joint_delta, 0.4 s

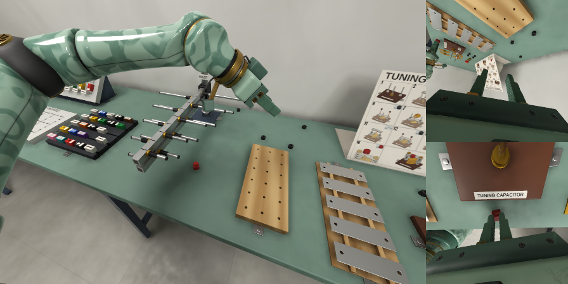R joints 70 104 -67 120 -116 91 -18, 353 -492 31, -1 0 -100, 16 -99 0, 11. L joints 121 34 -92 103 -94 51 -8, 577 -8 239, 33 -69 -64, 90 43 0, 40. Torso joints 195. Base. Head 17 43. Camera 212 24 432, 70 22 -68, 29 -96 0

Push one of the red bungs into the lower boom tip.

R502503512501502515492489 B500500500
